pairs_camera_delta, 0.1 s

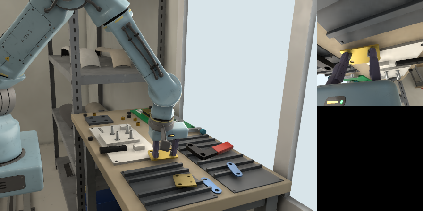R -4 136 826, -11 90 42, -94 5 -33, 45. Base. Camera 352, 3 -97 -24

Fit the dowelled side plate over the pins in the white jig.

position x=+0 y=-8 z=-2 rotation rx=+0.1 ry=+0.0 rz=+0.0 grip=-10 | base forward=+0 left=+0 turn_left=+0.0
